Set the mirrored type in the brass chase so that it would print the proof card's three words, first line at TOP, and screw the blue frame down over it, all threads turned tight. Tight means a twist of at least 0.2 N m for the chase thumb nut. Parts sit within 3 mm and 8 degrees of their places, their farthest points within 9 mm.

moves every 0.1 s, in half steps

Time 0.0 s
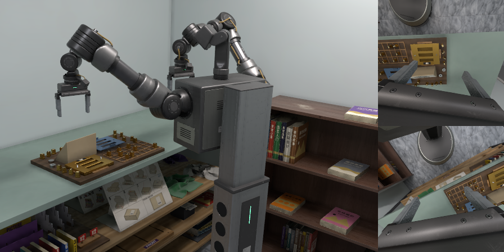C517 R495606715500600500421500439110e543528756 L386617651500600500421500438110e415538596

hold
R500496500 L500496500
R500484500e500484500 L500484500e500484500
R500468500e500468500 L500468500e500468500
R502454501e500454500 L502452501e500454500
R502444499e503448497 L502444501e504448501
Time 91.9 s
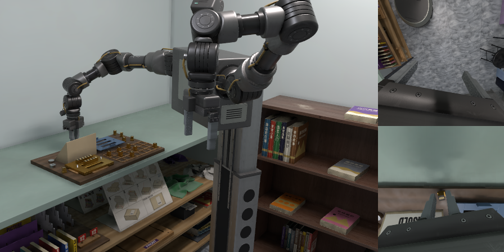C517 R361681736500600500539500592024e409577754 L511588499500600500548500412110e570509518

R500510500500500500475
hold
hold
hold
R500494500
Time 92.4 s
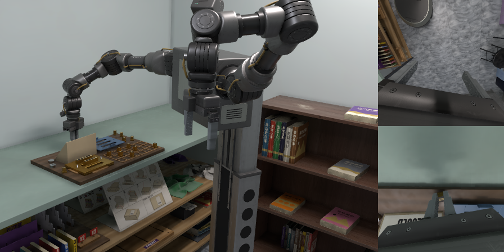C517 R361681736500600500539500592013e409578754 L511588499500600500548500412110e570509518

R500472500
R508448500500498500500
R546440499500488500500
R593448497500476500500
R628468492500462500500
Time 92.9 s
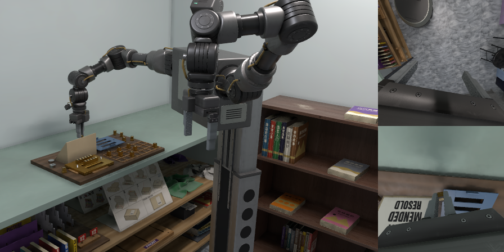C517 R372670735500600500529500596013e415572763 L511588498500600500548500412110e570509518

R640486486500450500500
R641498469501444498500
R632500450499444498500
R617500423499444498500e497500497
R595500401501444498500e460498461
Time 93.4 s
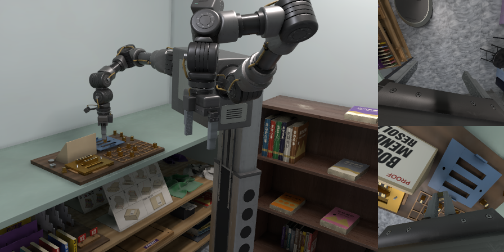C517 R400670727499600500489500599013e425572774 L511588499500600500548500412110e570509518

R547500378501444498500
R500502368499444498500
R462502363499444498500
R445502364500444500500
R438500366500444500500e430494366
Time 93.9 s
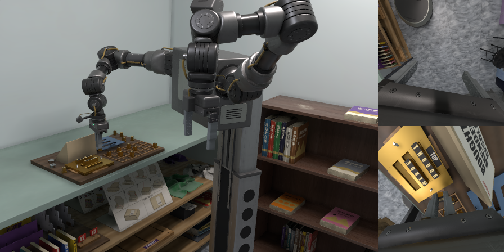C517 R399670693500600500441500581013e406572749 L511588498500600500548500412110e570509518

R439498371500446500500e444492368
R445498379499456502500e459494381
R453502394498468501500e470500393
R466506427498480501500e481504423
R479508460
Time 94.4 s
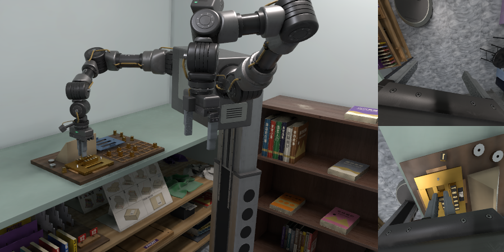C517 R388670668500600500420500560013e396571721 L511588498500600500548500412110e570508518

R493508488
R499502498
hold
hold
hold
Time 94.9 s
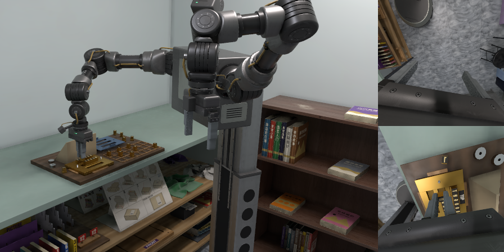C517 R387671667500600499420500560013e396572720 L511588499500600500548500412110e570509518

R498510499
R499520502
R501526502
R503524503
R503522503
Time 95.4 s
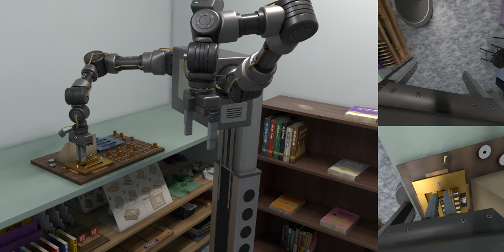C517 R387676667500600500420500560013e396575719 L511588499500600500548500412110e570509518

R501518502
R500516500
R500514500
hold
hold
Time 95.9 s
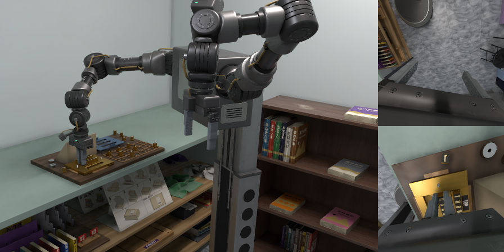C517 R387679667500600500420500560013e396577719 L511588498500600500548500412110e570509518

hold
R500500500500500500511
hold
hold
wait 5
R500496500
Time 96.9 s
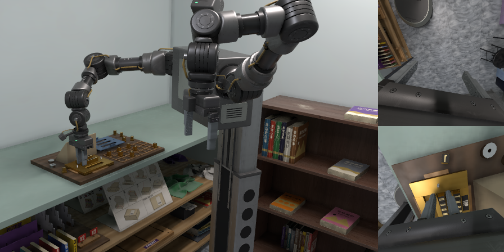C517 R387679667500600500420500560024e396577718 L511588498500600500548500412110e570509518

R500474500
R502454509500504500500
R515452546500518500500
R529466590500538500500
R539482620500562500500
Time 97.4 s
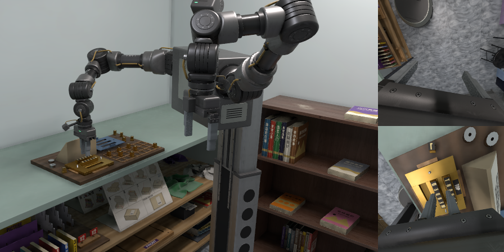C517 R390671675500600500427500569024e397573729 L511589498500600500548500412110e570509518

R542494632501580498500
R541500634501588498500
R542502632501590498500e567498625
R540500629500590500500e576494617
R543500628500592500500
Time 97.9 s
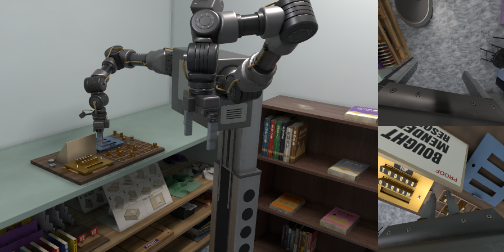C517 R401671710500600499498501600024e412572759 L511588498500600500548500412110e570509518

R540498629500590500500
R537500632501590498500
R531500633501590498500
R527500633502592499500
R522500634502590501500
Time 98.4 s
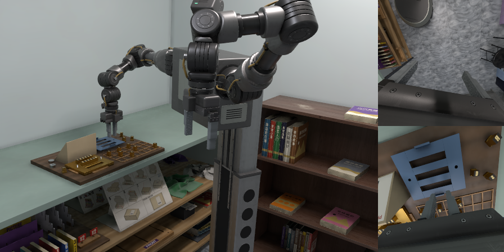C517 R409670742500600500568500573024e438572784 L511588499500600500548500412110e570509518

R520500634502590501500
R518500635500590500500
R516502632500586500500e584500534
R516510622500568500500e568504525
R513518602502546501500e548508514
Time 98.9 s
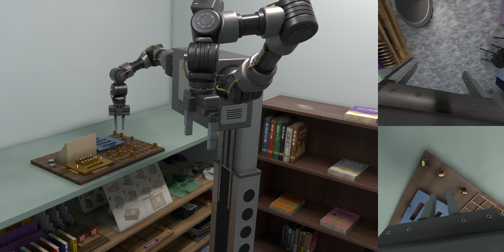C517 R413672774500600499599500514024e460572794 L511588499500600500548500412110e570509518

R509520567502524501500
R503520532
R501514511
hold
hold
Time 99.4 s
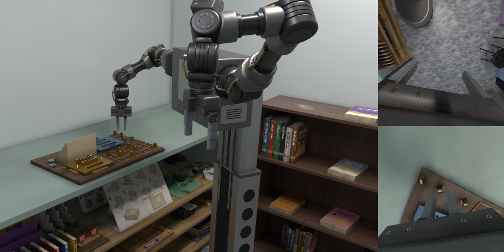C517 R414675781500600500600500507024e463572795 L511588498500600500548500412110e570509518

R501498498500500500500
hold
hold
R498514499
R499526498
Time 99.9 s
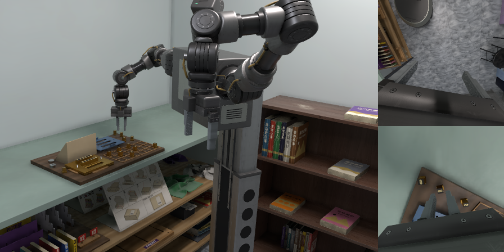C517 R414676780500600500600500507024e462572795 L511588499500600500548500412110e570509518

R499532498
R500526500500502500500
R500518500
R500508500500500500475
hold
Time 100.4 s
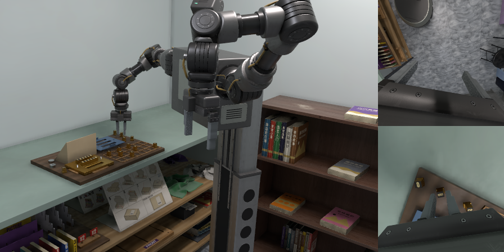C517 R413681780500600500600500506024e459573794 L511588499500600500548500412110e570509518

hold
hold
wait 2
R500496500
R500476500
R500452492500502500500
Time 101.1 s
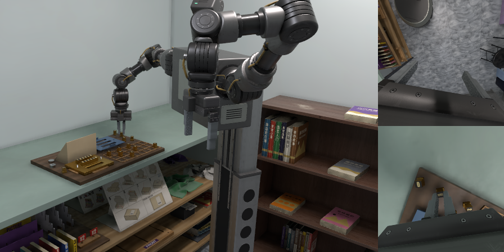C517 R413680780500600500600500506013e460573794 L511588499500600500548500412110e570509518

R497444455500506500500
R494450415500514500500e487500496
R490470382500520500500e455506484
R488486367500526500500e430504475
R489498363501528498500e409500462
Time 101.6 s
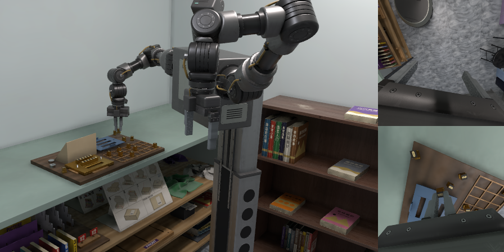C517 R412670760499600500600501494013e454573792 L511588499500600500548500412110e570509518

R489500363499530498500
R488500365498530499500
R489500363498530499500
R491500364500530500500
R490498361500530500500
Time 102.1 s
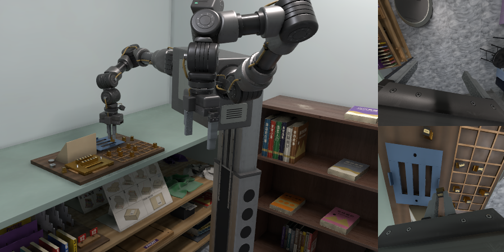C517 R409670727500600500595500469013e428572776 L511588499500600500548500412110e570509518

R489498363500530500500
R489500363498530499500e402498383
R489500363498530499500
R490498367500528500500
R491500376500524500500
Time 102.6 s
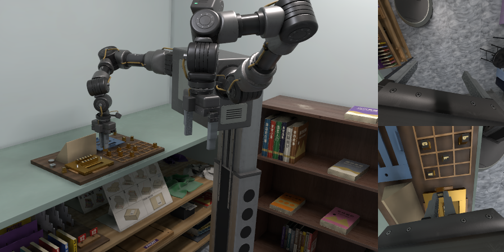C517 R407670693500600500585500447013e404573747 L511588499500600500548500412110e570509518

R492502393500518500500
R494504423
R497504455498504501500
R499504481
hold
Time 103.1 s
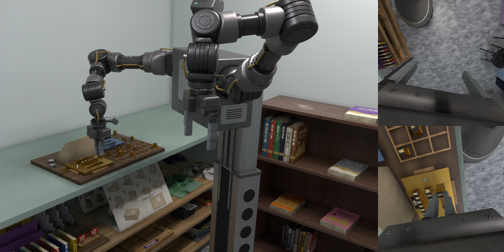C517 R405671677500600500580500440013e398574730 L511588498500600500548500412110e570509518

R500500500500500500500
hold
hold
R500510500
R500522500500498500500
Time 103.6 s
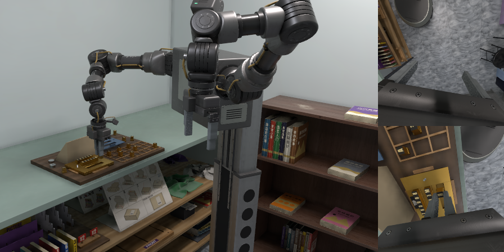C517 R405672676500600500580500440013e398575730 L511588498500600500548500412110e570509518

R499530502e499512489
R499530502
R501524502
R503518503
R503510503
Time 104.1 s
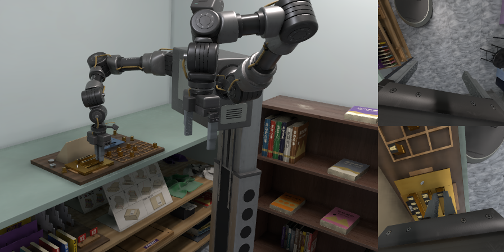C517 R406678676500600500581500441013e398578729 L511588498500600500548500412110e570509518

R503508505
hold
hold
hold
R502500501500500500511
hold
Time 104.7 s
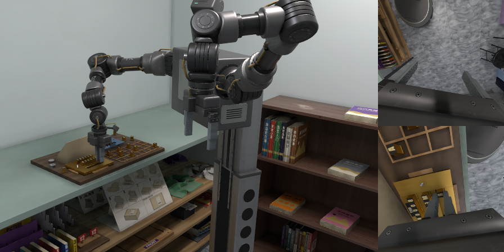C517 R406679677500600500581500441013e398579729 L511588498500600500548500412110e570509518

hold
hold
R500500500
hold
R499486502
R501460502
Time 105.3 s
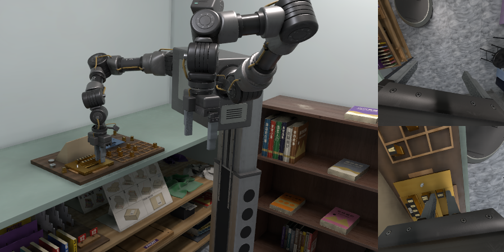C517 R406679677500600500581500441024e398578729 L511588498500600500548500412110e570509518

R510448528500496500500
R528458573500490500500
R543478615502484499500
R550492632500480500500
R551498635500478500500
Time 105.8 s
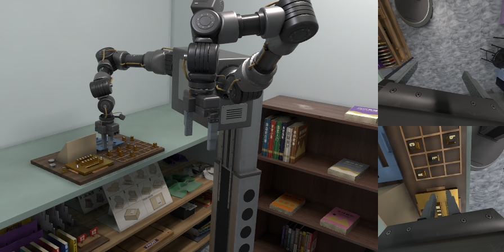C517 R412670692500600500585500447024e406574749 L511588498500600500548500412110e570509518

R551500635500478500500
R550500632501478498500
R552500633501478498500
R549506623502480501500
R543514613502482501500
